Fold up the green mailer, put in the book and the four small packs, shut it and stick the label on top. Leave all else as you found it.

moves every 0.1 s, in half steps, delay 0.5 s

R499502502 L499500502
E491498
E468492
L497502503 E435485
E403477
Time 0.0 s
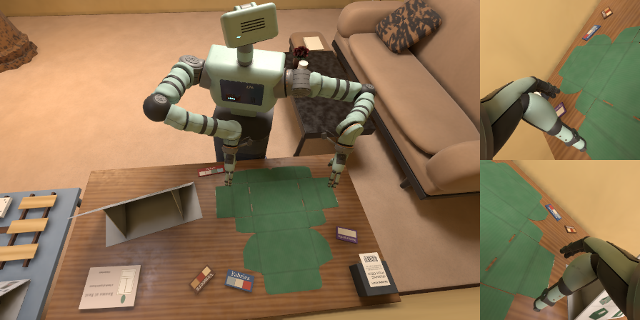C557 R499712370500600500483500401080t513490603i518589604m503590605e437633390 L601697362500600500517500598080t513510603i518411604m503410605e646664446

E378471
E366468
E368469
E383473
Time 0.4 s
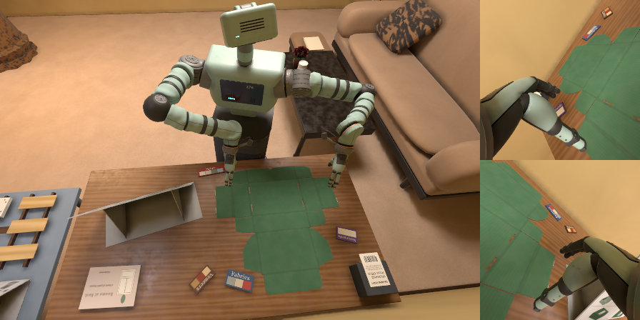C557 R499712370500600500483500401080t513490603i518589604m503590605e437634390 L601697362500600500517500598080t513510603i518411604m503410605e646664446

E411479
E447488
hold
hold
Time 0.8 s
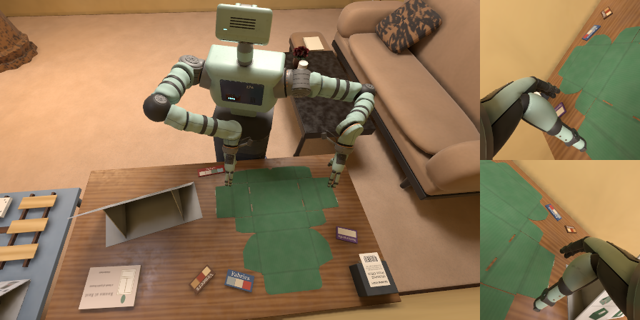C557 R499712370500600500483500401080t513490603i518589604m503590605e437634390 L601697362500600500517500598080t513510603i518411604m503410605e646664446

hold
hold
hold
hold
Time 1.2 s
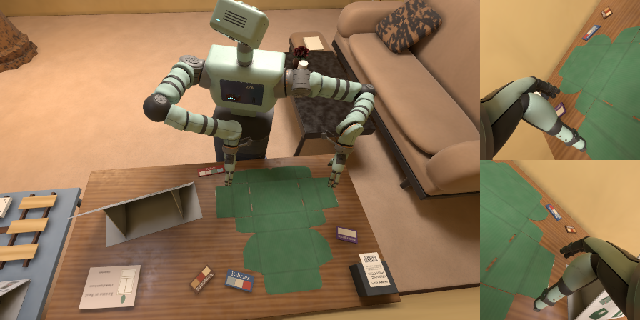C557 R499712370500600500483500401080t513490603i518589604m503590605e437634390 L601697362500600500517500598080t513510603i518411604m503410605e646664446

hold
R498502504502500499500
R498506511506502495500
R500512520512506493500e491502502
R501516529519510489500e487502502
R504516539527514483500e478506504
R507516547533516478500e476512505
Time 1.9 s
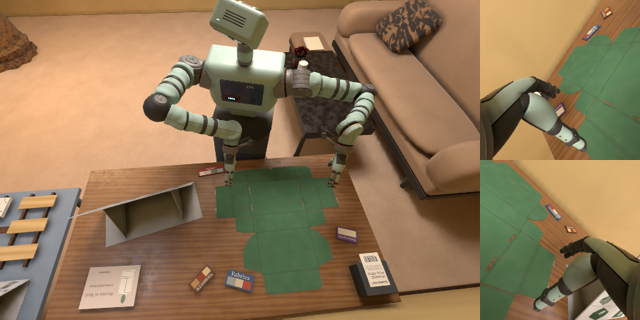C557 R499712371501600502483502402080t513490603i518589604m503590605e437634390 L601697362500600500517500598080t513510603i518411604m503410605e646664446

R511514556541520475500e472516506
R517510564547526470500e466518508
R525500571553530464500e465522510
R531488572558536460500e458524514
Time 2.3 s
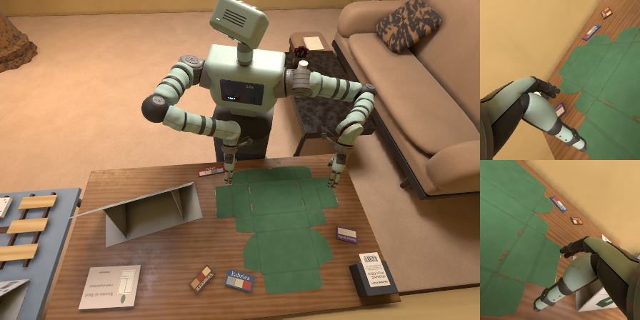C557 R500715377510598515476517404080t513490603i518589604m503590605e434636390 L601697362500600500517500598080t513510603i518411604m503410605e646664446

R537474570564542458500e456528515
R542458561568548455500e451530518
R544440547572556452500e449532522
R541424529576562452500e449530528
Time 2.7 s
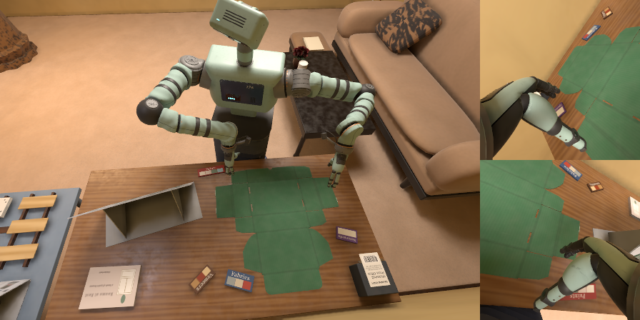C557 R506715393541579546467560427080t513490603i518589604m503590605e427641392 L601697362500600500517500598080t513510603i518411604m503410605e646664446

R535414507582566452500e448532531
R526408481584572453500e444534536
R511410455586576454500e447536539
R493418430588578458500e449536542
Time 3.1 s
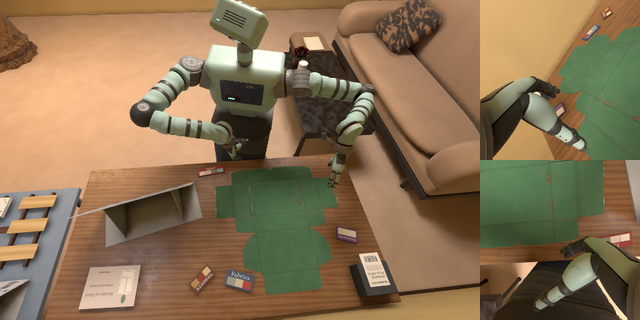C557 R516705405576538552473592473080t513490603i518589604m503590605e418647395 L601697362500600500517500598080t513510603i518411604m503410605e646664446

R472434411593580461500e450534547
R449456401596580465500e452532550
R431480399595580467500e455528550
R417506404595578470500
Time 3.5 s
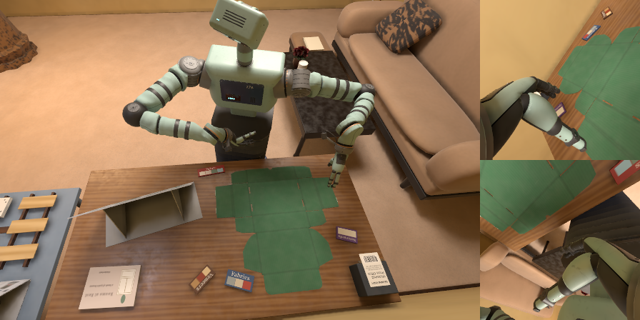C557 R522683399599485508511591539080t513490603i518589604m503590605e407654402 L601697362500600500517500598080t513510603i518411604m503410605e646664446

R405532418594574476500
R398552439592570480500e465512553
R399564460591566482500e468510551
R401574483589562486500e471506549
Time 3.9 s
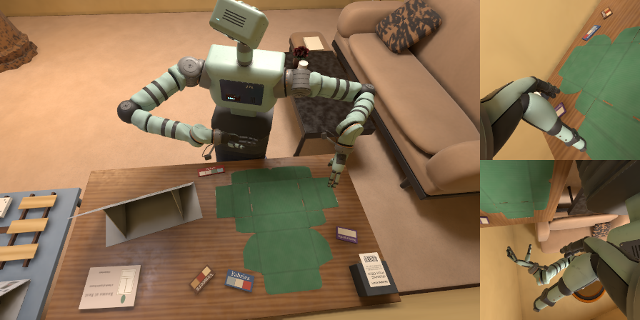C557 R512672375576482437564540566080t513490603i518589604m503590605e396660413 L601697362500600500517500598080t513510603i518411604m503410605e646665446

R408578506586556489500e474500546
R416576524580550491500e478496544
R425572540575544494500e480494540
R436562552571538495500e483492535
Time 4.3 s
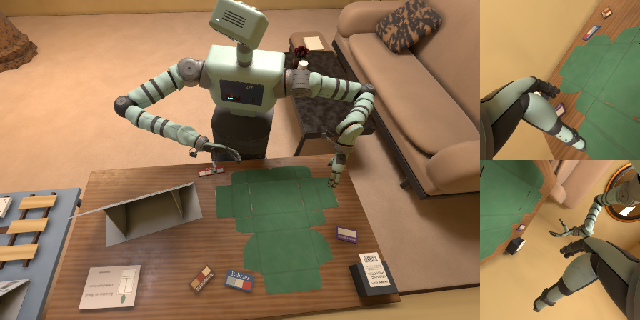C557 R486686359529539412596486525080t513490603i518589604m503590605e389664424 L601697362500600500517500598080t513510603i518411604m503410605e646664446

R447552556564534495500e486492532
R455542558558528497500e489488528
R465532558550522498500e492490523
R474524552543518498500e493490518
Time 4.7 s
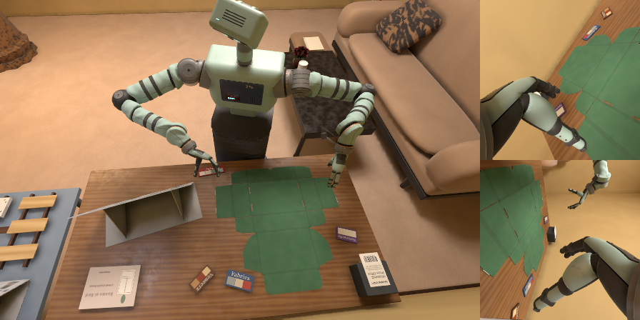C557 R470702365507579439596478482080t513490603i518589604m503590605e384664434 L601697362500600500517500598080t513510603i518411604m503410605e646664446

R480518544534514500500e495492514
R486514535527510500500e498490507
R491508524519506499500e498490504
R495504514510504500500e498494501
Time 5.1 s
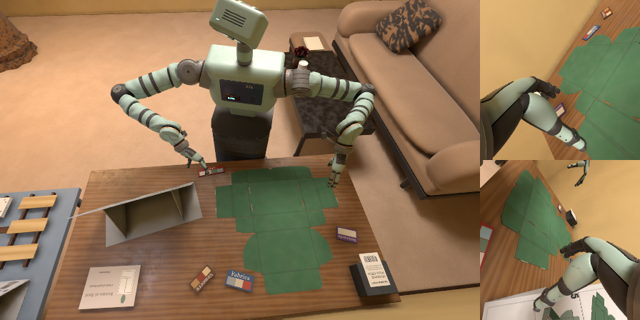C557 R459712380500598481588491453080t513490603i518589604m503590605e381663441 L601697362500600500517500598080t513510603i518411604m503410605e646664446

hold
hold
hold
hold
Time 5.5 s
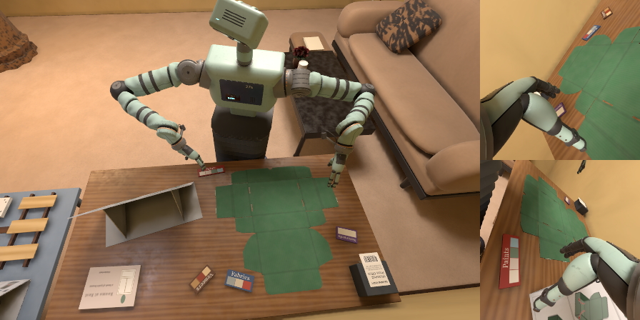C557 R456714387500600499584499446080t513490603i518589604m503590605e380662444 L601697362500600500517500598080t513510603i518411604m503410605e646664446

R500502503
R500504503
R500504503
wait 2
L475508506500514500500
L447516512500528500500
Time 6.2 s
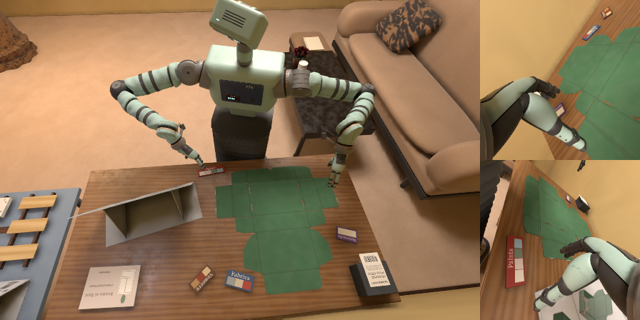C557 R456715387500600500584500445080t513490603i518589604m503590605e380662444 L601697362500600500517500598080t513510603i518411604m503410605e646664446

L437518512500534500500
L438518511498534501500
L438518513498534501500
L438520513500534500500e497498465
L438520513500534500500e494504462
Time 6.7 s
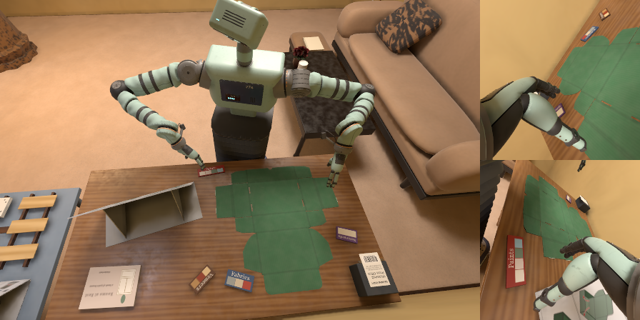C557 R456715387500600500584500445080t513490603i518589604m503590605e380662444 L595699363500600500528500596080t513510603i518411604m503410605e646664444

R500502503 L438518513500534503500
L439518512500534503500
L438518511500534500500
L437518512500534500500
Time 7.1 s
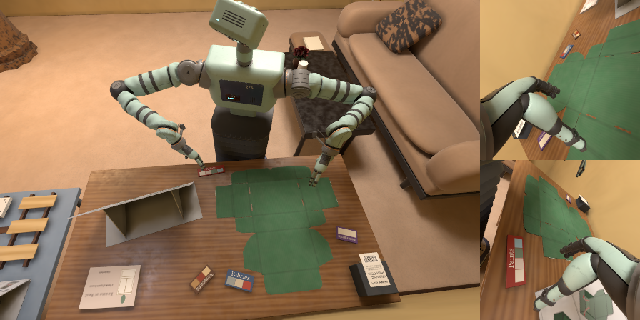C557 R456715387500600500584500445080t513490603i518589604m503590605e380662444 L583702365501600500549500587080t513510603i518411604m503410605e645664438

L438518513500534503500
L439518512500534503500e474540452
L439518512501534502500e469544448
L438518513500534500500
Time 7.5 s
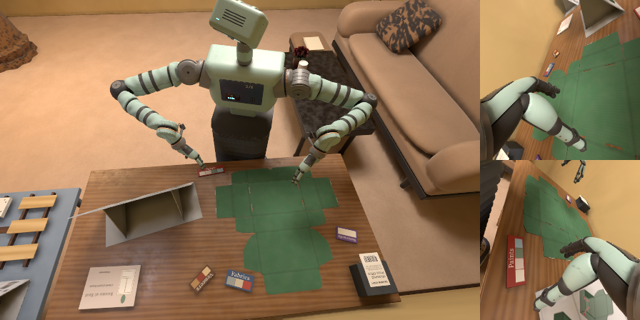C557 R456715387500600500584500445080t513490603i518589604m503590605e380662444 L568706368501600500572500570080t513510603i518411604m503410605e643666428

L438518511498534501500
L439520512500534503500
L442518513501532502500
L466510508500520500500
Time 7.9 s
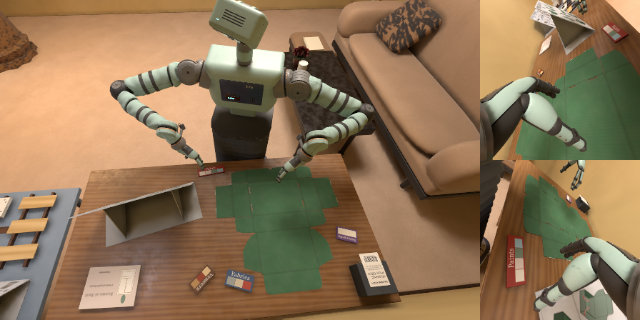C557 R456715387500600500584500445080t513490603i518589604m503590605e380662444 L556710370500600500586500552080t513510603i518411604m503410605e637675418

hold
L500502503
hold
R501500502 L501500502
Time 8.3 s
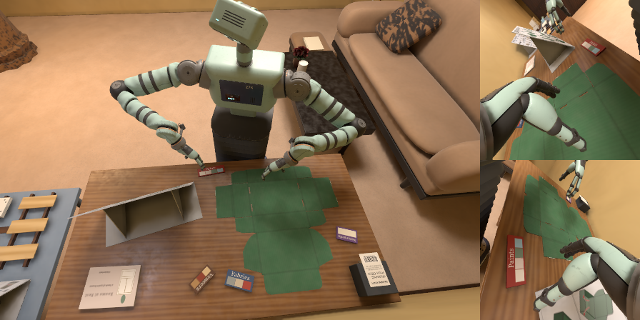C557 R456715387500600500584500445080t513490603i518589604m503590605e380662444 L541714372500600500597500525080t513510603i518411604m503410605e629683407

R501490502e500486500 L501490502e506468495
R500474503e502468503 L501474502e510432493
R500460503498500501500e504454505 L501460502498500501500e508412494
R501452504e505448504 L501452504e506410495
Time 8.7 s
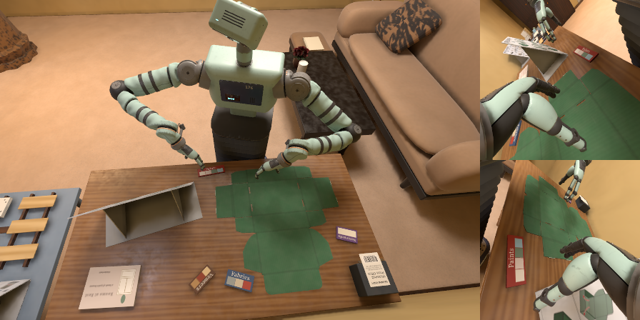C557 R456715387500600500584500445080t513490603i518589604m503590605e380662444 L539714373500600500598500522080t513510603i518411604m503410605e628684406

R501450504e505446504 L501448504e504416495
R501458502e504452502 L501456502e500428497
R502462499e504456502 L500462500e499436498
R500464500e504456502 L500464500e499438498
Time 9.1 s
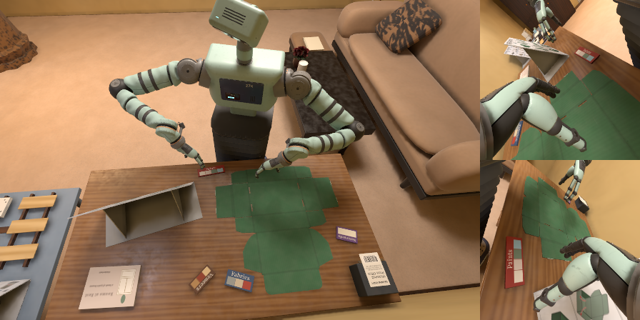C557 R456709387500600500584500445080t513490603i518589604m503590605e380656445 L539708372500600499598500522080t513510603i518411604m503410605e629672405

R500468500e504458502 L501468502e499442498
R501480502e504468502 L501480502e497452500
Re504482502 Le496468498
R500502503502500499500
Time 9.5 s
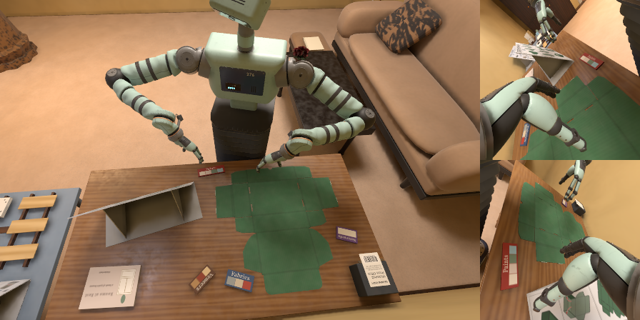C557 R456698387500600500584500445080t513490603i518589604m503590605e381646446 L539698373499600499598501522080t513510603i518411604m503410605e630656405

hold
R500500500
L500498500500500500500
hold
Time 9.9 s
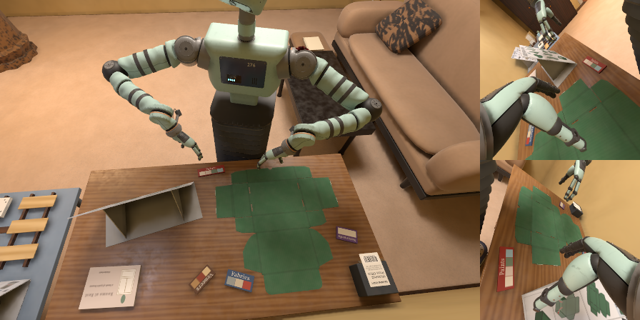C557 R456693387500600500584500445080t513490603i518589604m503590605e382639447 L540692372499600499598501522080t513510603i518411604m503410605e629646405

Re503532508
Re509566516
Re515578516 L500502503
R501502502e524584515
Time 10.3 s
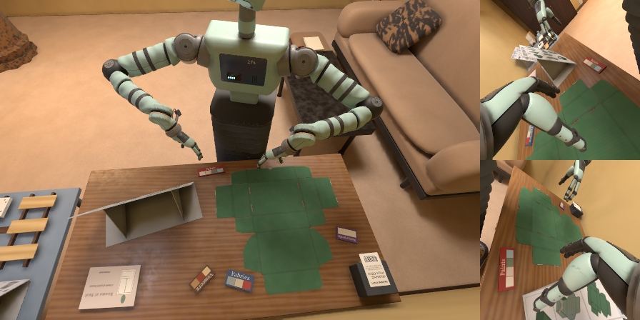C557 R456693387500600501584500445080t513490603i518589604m503590605e382640447 L539693372499600500598501522080t513510603i518411604m503410605e629646405

Re532588513
R501502502498500501500e540588510
Re549588506
R501500502e554578502
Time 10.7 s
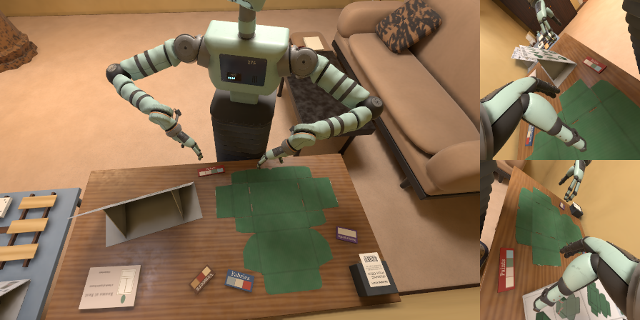C557 R456693387500600501584500445080t513490603i518589604m503590605e384652450 L540693372499600500598501522080t513510603i518411604m503410605e629646405

Re536544498
R501502502
hold
hold
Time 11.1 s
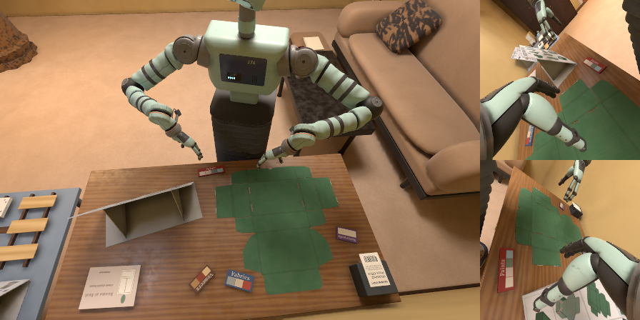C557 R456693387501600500584500445080t513490603i518589604m503590605e393673453 L539693372499600500598501522080t513510603i518411604m503410605e629646405

hold
B496504504
B488512510
B479520518
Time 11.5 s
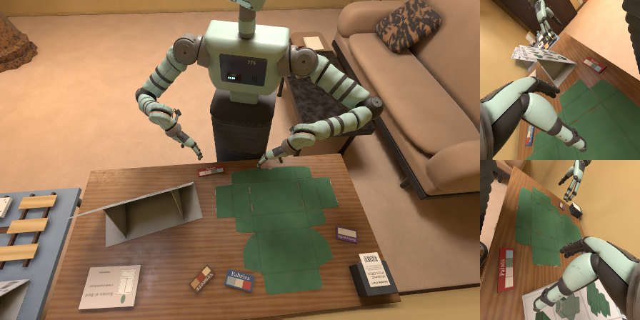C557 R456693387500600500584500445080t513490603i518589604m503590605e398679454 L540693372499600500598501522080t513510603i518411604m503410605e629646405

B470527525
B463534530
B458539534
B455541537
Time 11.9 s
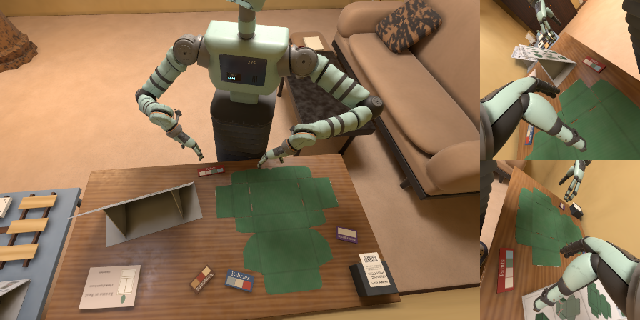C557 R460694388501600500585500447080t513490603i518589604m503590605e401679454 L544693375500600500597500524080t513510603i518411604m503410605e633646409

B454541538
B456539537
B460537534
B465533529
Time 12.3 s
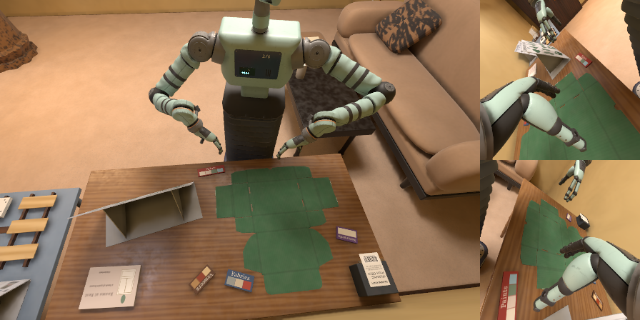C557 R484693398500600500589500455080t513490603i518589604m503590605e419679457 L569693391499600500595501532080t513510603i518411604m503410605e655646434

B471526523
B480518517
B490510509
hold
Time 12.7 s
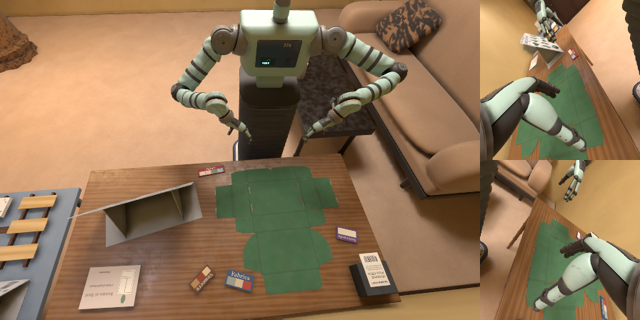C557 R513693411500600500594500465080t513490603i518589604m503590605e442679463 L598693415499600499590501543080t513510603i518411604m503410605e678646466

hold
hold
hold
hold
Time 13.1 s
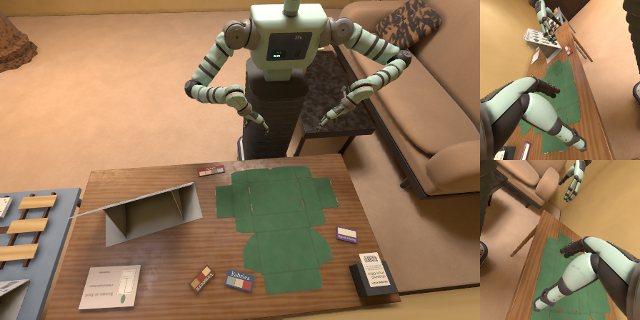C557 R527692420500600499595500470080t513490603i518589604m503590605e452679467 L611693428499600499588501547080t513510603i518411604m503410605e688646482

L503500507500500500500
hold
hold
hold
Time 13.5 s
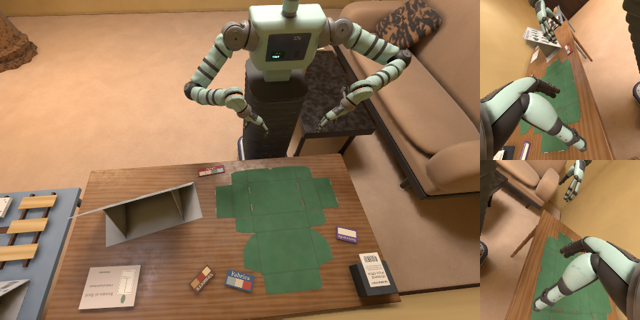C557 R526693418500600500595500470080t513490603i518589604m503590605e452679467 L610693426500600500588500547080t513510603i518411604m503410605e688646482

hold
R500506504e486482491 L500506504
R501520504e462462480 L501520504e502504495
R500536500e453460473 L501536502e505516490
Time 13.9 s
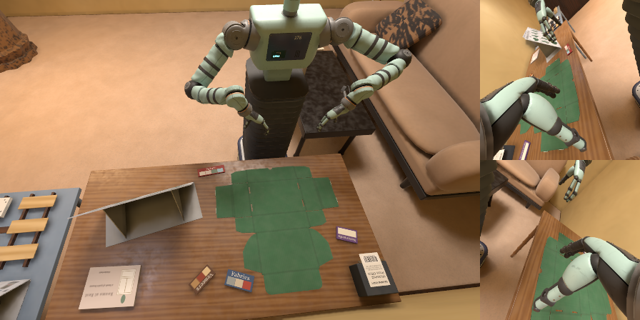C557 R526693419500600500595500470080t513490603i518589604m503590605e452679467 L611693427500600500588500547080t513510603i518411604m503410605e688646482

R497548499502500499500e460470473 L498550501e505528490
R497556499e468480478 L499556498e505534490
R498548501e476490481 L500548500e505530492
R500540504e482496481 L500540504500500500500e505528492
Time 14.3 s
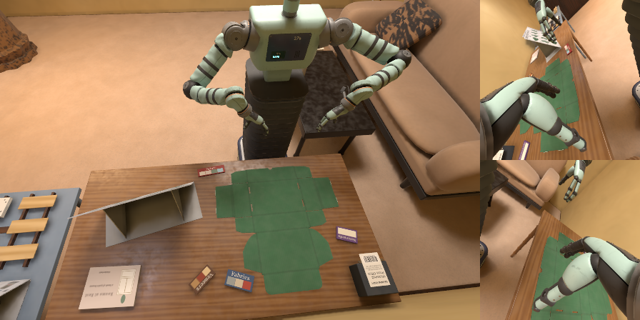C557 R526695419500600500595500470080t513490603i518589604m503590605e449675465 L611695427500600500588500547080t513510603i518411604m503410605e688647482

R500536504e484494480 L500536504e505528492
R501530502e485490478 L499530503e505522492
R501518502e488482479 L499516503e505510492
R499504503e492480486 L501504502
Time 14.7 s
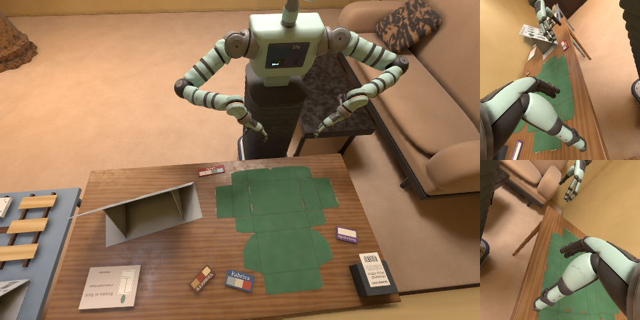C557 R526706418500600501595501470080t513490603i518589604m503590605e442672461 L611706426500600500588500547080t513510603i518411604m503410605e689655480

Re496486495
R499500503498500501500
hold
R501504502
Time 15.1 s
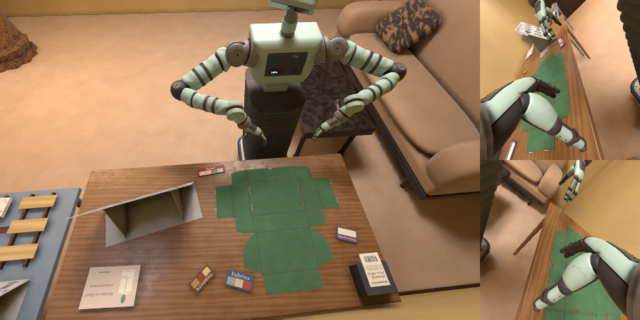C557 R526713419500600500595500470080t513490603i518589604m503590605e439670457 L610712427500600500588500547080t513510603i518411604m503410605e690660478

Le499514503
L498504501e495546510
Le489572515
Le483584517
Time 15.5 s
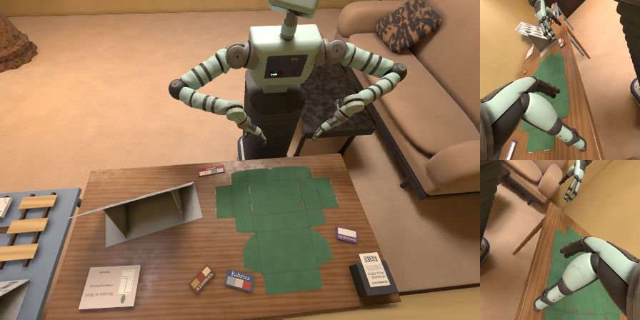C557 R526712419500600500595500470080t513490603i518589604m503590605e438669456 L611712427500600500588500547080t513510603i518411604m503410605e691660478

Le474588516
Le465590515
Le454590513
Le443588509
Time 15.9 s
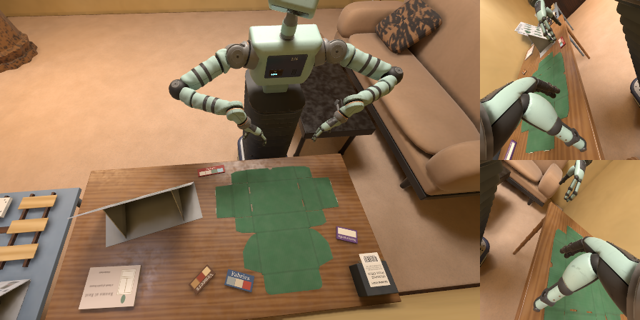C557 R526712418500600500595500470080t513490603i518589604m503590605e438669456 L610712427500600500588500547080t513510603i518411604m503410605e689670481

L499502503e450568504
Le473532497
hold
hold
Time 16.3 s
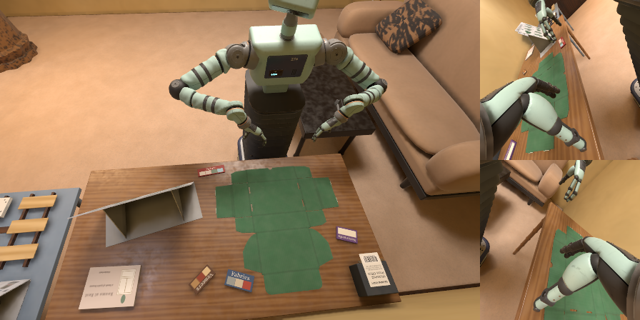C557 R526712419500600500595500470080t513490603i518589604m503590605e438669456 L610712427499600500588501547080t513510603i518411604m503410605e681690485

L501502502
Re504526505
Re512562515
Re522578519
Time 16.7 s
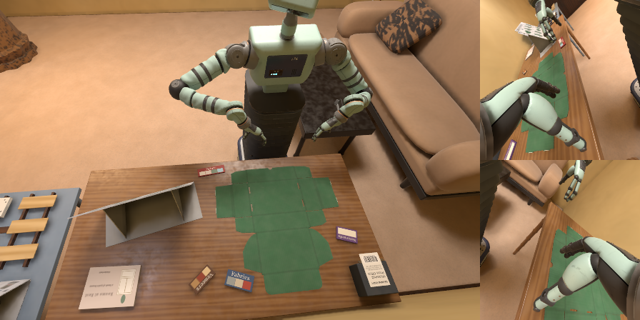C557 R526712419500600500595500470080t513490603i518589604m503590605e438669456 L610712427500600500588500547080t513510603i518411604m503410605e674700486

Re531582520
R501502504500500500500e539584519
Re549582518
Re541560512
hold
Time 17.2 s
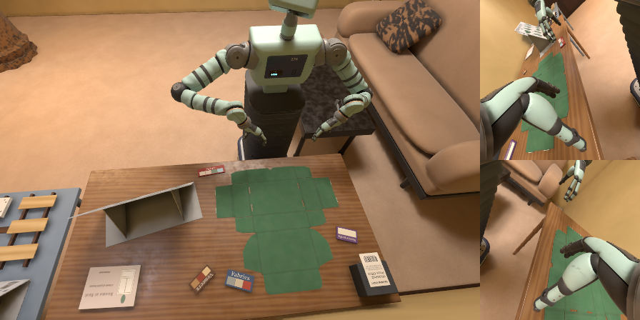C557 R526712419500600500595500470080t513490603i518589604m503590605e441681459 L611712427500600500588500547080t513510603i518411604m503410605e675700486

R501504502
hold
hold
R488510468497514497500 L502512471496486501500
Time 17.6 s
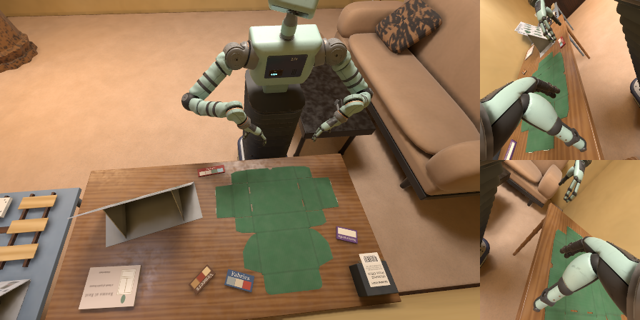C557 R526712419500600500595500470080t513490603i518589604m503590605e450698464 L611712427500600500588500547080t513510603i518411604m503410605e675700486

R475518435493528494500 L507520440493472503500
R472522425492534495500e519524506 L507522429491466504500e465528486
R472522425492534495500e525526503 L505522430489466504500e460532485
R472522425492534495500e525522499 L506522431489466504500e462526484
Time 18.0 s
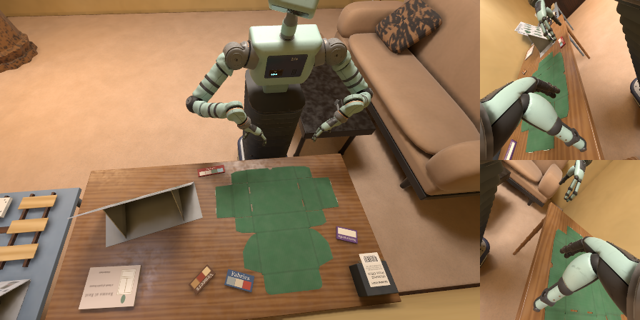C557 R526712419500600500595500470080t513490603i518589604m503590605e451699464 L610712427500600500588500547080t513510603i518411604m503410605e675700486

R472522425490534495500 L508520431489466504500e461524481
R472522425490534495500 L507520429489466504500e458522480
R472522425490534495500 L507522429489464504500e457520478
R473522425490534495500 L506522431491464504500e455516477
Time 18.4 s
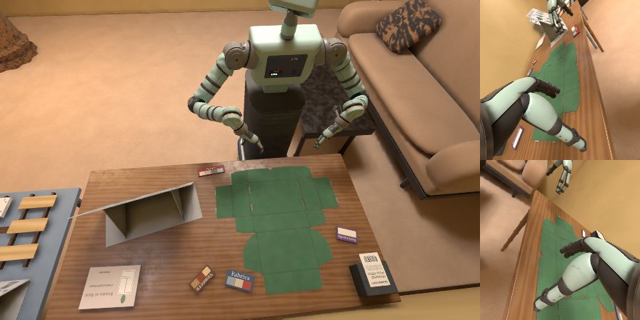C557 R521716403504600495586494449080t513490603i518589604m503590605e455704466 L612716412497600494575506566080t513510603i518411604m503410605e667706484

R473522425490534495500 L506522431490466502500
R473522425490534495500 L507522429488466502500
R473520425490534495500 L507522429489466504500
R472520425490534495500 L506520431489466504500
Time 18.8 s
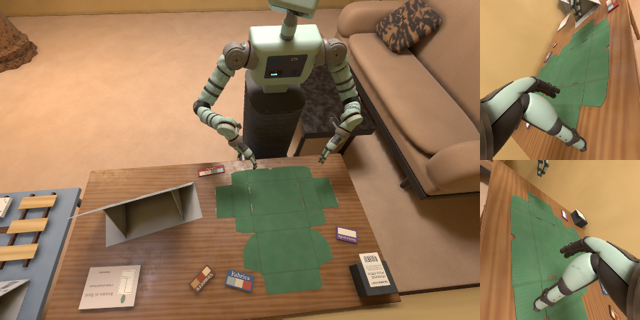C557 R514721386506599488570487429080t513490603i518589604m503590605e461708465 L613721396496599487554513583080t513510603i518411604m503410605e658711480

R473520425490534495500 L505520430488466502500
R473522425492534495500 L505522430488464502500
R473522425490534495500 L507522429489464504500
R473520425490534495500 L507520429491466504500
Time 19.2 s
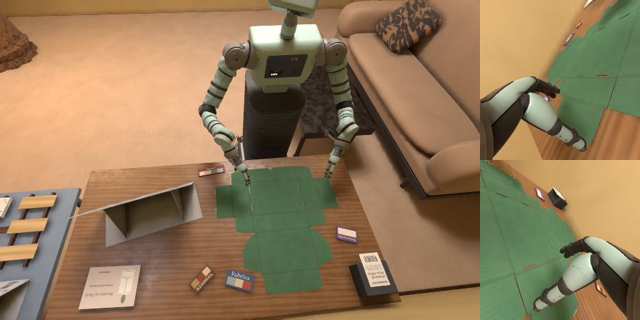C557 R509725370507598482552481416080t513490603i518589604m503590605e468710461 L615725381497598481534519592080t513510603i518411604m503410605e649713474

R476518432490532495500 L506518436490468502500e461480455
R487512460493520498500 L503512463492480501500e482484470
R496502489 L500504489
hold
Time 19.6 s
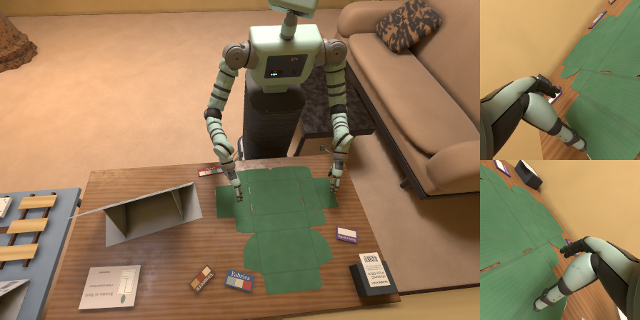C557 R503730353506597475528475407080t513490603i518589604m503590605e476710454 L616730365500597474508526596080t513510603i518411604m503410605e638713466

hold
hold
hold
R502502499
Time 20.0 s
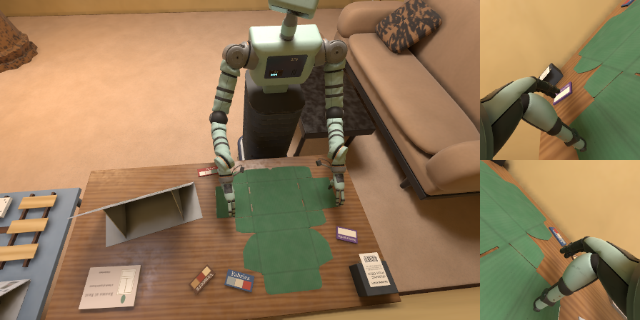C557 R499733341504595470510470405080t513490603i518589604m503590605e482708448 L617733354503595470491531595080t513510603i518411604m503410605e633710460

R502500499 L503502501
hold
hold
hold
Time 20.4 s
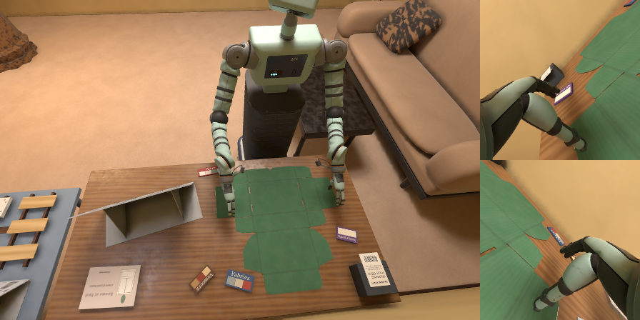C557 R499733341503595469510469405080t513490603i518589604m503590605e482708448 L617733354503595469490531595080t513510603i518411604m503410605e633710460

E508503
E532514
E561528
E581537
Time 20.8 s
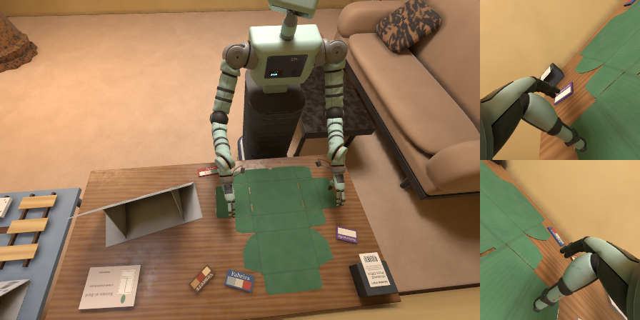C557 R499733341503595469510469405080t513490603i518589604m503590605e482708448 L617733354503595469490531595080t513510603i518411604m503410605e633710460

E581537
E559527
hold
hold
hold
